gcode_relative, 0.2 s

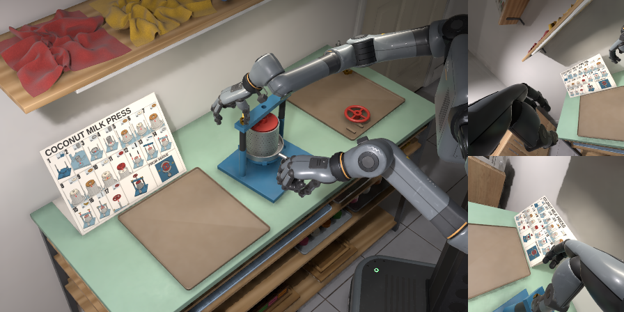R 721 -1 1059, 0 0 -100, 100 6 0, 66, tips 14 3 123, 27 85 125, 6 85 125, -13 40 67. L 489 398 1232, 34 0 -94, -94 0 -34, 24, tips 17 -18 124, 26 -74 125, 6 -44 75, -13 -40 66. Base. Camera 429 1317 2236, 15 -69 -70, -98 -21 0

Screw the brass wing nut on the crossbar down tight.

T1 G91 G1 X15.8 Y-3.3 Z-0.6 A0.0 B0.0 C0.0 S62.4
T1 M100 (thumb) 2.4 1.4 -0.4
T2 G91 G1 X0.0 Y0.0 Z0.0 A0.0 B0.0 C0.0 S24.5
M100 (base) -0.1 0.0 0.1
